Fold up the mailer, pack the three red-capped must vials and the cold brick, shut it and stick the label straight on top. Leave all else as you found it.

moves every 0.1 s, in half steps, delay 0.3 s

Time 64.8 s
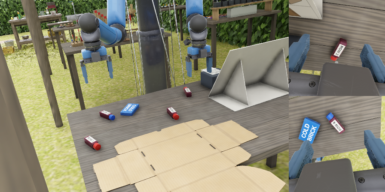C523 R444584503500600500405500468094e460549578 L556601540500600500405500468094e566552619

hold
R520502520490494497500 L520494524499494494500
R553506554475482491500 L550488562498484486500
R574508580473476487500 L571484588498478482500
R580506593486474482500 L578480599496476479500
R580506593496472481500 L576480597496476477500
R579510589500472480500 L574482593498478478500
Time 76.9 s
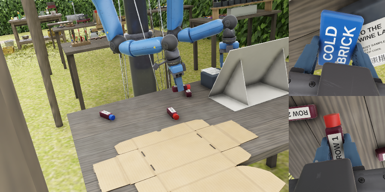C523 R532618539515599503515500401026e460565586 L609612590499600499402499518060e541567626

L511508511
hold
hold
R500540500 L500540500
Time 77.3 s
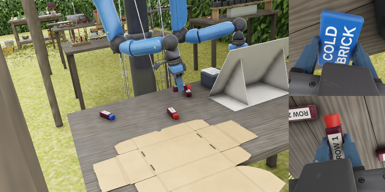C523 R532618539515599503515500401026e460565586 L620618600500600500401500516060e545568624

R500576500 L500578502
R500572502 L500574502
R500548500498500500508 L500548500500500500510
R498524500 L500522500500500500508
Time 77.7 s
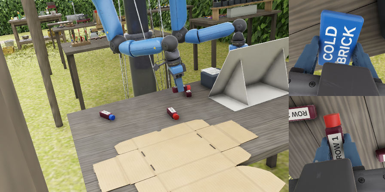C523 R532624539515599503515501401026e460565586 L620624600500600500401500516060e544568624

hold
hold
L500500500
hold
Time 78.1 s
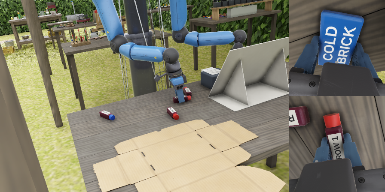C523 R532633539515599502515500401026e460565586 L620633600499600500401499516060e545567624

hold
hold
R500452500 L500450500
R492410499502502500500 L494406495500498500500
R449428486502514502500 L469404474500494500500
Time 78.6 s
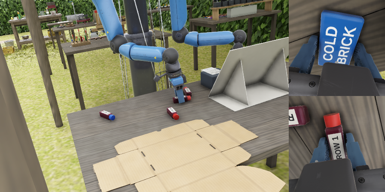C523 R532633539515599502515500401034e460565586 L620633600500600500401500516068e545568624

R404468476502526504500 L439422449500490500500
R381488469501532506500 L423436433500488500500
R379490467501532506500 L417448429500486500500
R379490467501532506500 L416462425496486498500
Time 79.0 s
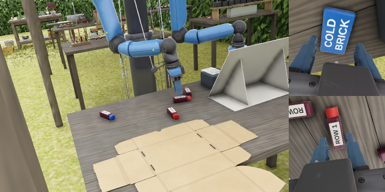C523 R525620537514599502508501400034e454566589 L616617596500600500401500513068e541567626

R381492469503534506526 L416478423494486497500
R383492469503534508500 L414490422494486499500
R381490469501532508500 L412496420496486502492
R379490469501532508500 L410500420498486504500
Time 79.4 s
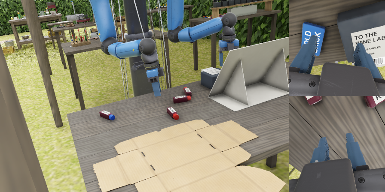C523 R498618530511599500484502401034e445567595 L598606580502600499400502503068e538567632

R379492469501534508500 L408500420498486504500
R381490467501534508500 L408500420498486504500
R379490467501532506500 L408500420498486504500
R379490467501532506500 L410500420500486504500
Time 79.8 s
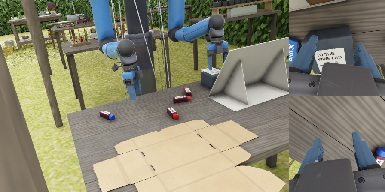C523 R472616523506600500460502408060e442568598 L580606563502600498400502492068e542567632

R387490470501530508500 L410498420500488504500
R429494482501520506500 L408498420498488504500
R475498493 L408500420500486502500
L410502422504486502500
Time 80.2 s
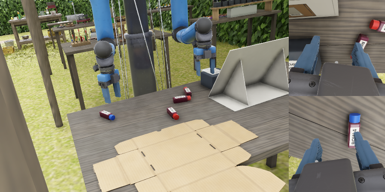C523 R447614516502600500439501421060e441567594 L560606546501600497402501482060e547568622

L412506422506486503500
L412512422504486502500
L410520422500486500500
L412528424500486500500
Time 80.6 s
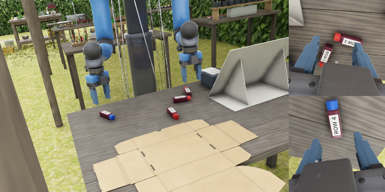C523 R441613515500600500435500424060e441567593 L541606529500600499404500472060e545566605

L419532429500488502500
L448520456
L481506486498498502500
hold
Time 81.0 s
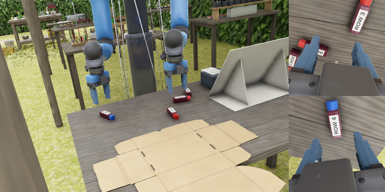C523 R441613515500600500435500424060e441567593 L522611512501600501408501462060e538560588

hold
hold
R509536493500504500500 L502534482500508500500
R517570488500508500500 L504568466500518500500
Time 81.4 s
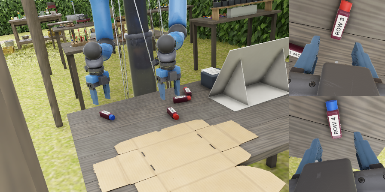C523 R441613515500600500435500424060e441567593 L518613509500600500408500460060e537559586

R515576492500508500500 L505576472500516500500
R509566495498504500464 L504566484500508500463
R504550500 L503552494
R502534502 L500536500
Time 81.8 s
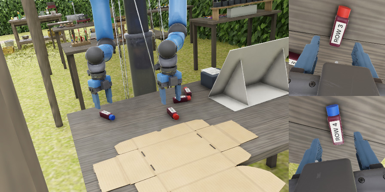C523 R443623513500600501432500427060e442567593 L518623505500600500405500468060e537556581

R500516502 L500518502498500500500
hold
R500500500
hold
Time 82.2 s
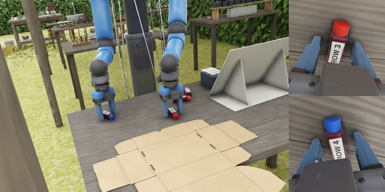C523 R444633513500600500431500428046e442567593 L519633504500600501405500470043e536555579

R500500500500500500497
L500500500500500500497
hold
hold
R517458512 L510458505500496500500
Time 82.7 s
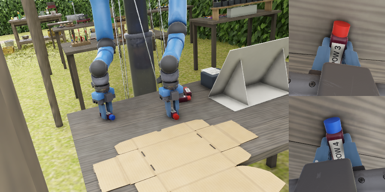C523 R444633513500600500431500427026e442567593 L519633503500600500405500470026e536555579

R538422524500502500500 L523422513500490500500
R564432541 L551432530500478500500
R585462555500502500500 L576460544500466500500
R594484562502502500500 L587480550500460500500
R598492563502502500500 L589490550500460500500
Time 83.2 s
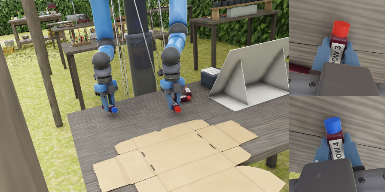C523 R451622518500600499430499428026e442568598 L524622506500600500408500462026e539559585

R598496563500504498500 L591494550502460500500
R596496563 L584494545502462498500
R596496563500502498500 L549494527500476498500
R598496563 L517498510
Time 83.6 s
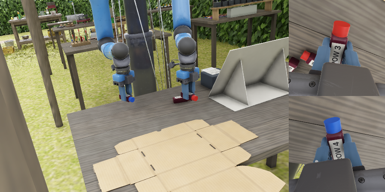C523 R472619531499600500429499430026e439567604 L544619517499600500423499436026e546564597

R598496563502502498500
R598496563502504498500
R600496563
R592496558500502498500
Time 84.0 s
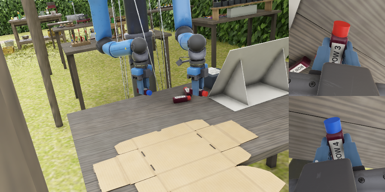C523 R493619545500600500428499430026e438567603 L550618521500600500431500428026e547565601

R558498538
R521498514
hold
L498498500
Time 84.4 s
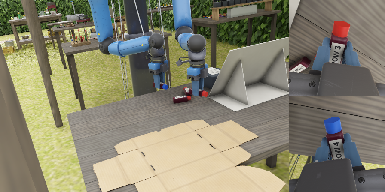C523 R511618556500600499427499432026e443568599 L550618521500600500430500428026e547565600

hold
hold
R502540500 L500540500
R502578500 L500578500
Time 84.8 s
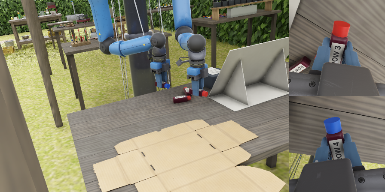C523 R511618556500600500427500432026e443568598 L550618521500600500430500428026e547565600

R500572502 L500572502
R498546500500500500508 L500546500500500500508
R498524500 L500522500
L500506500
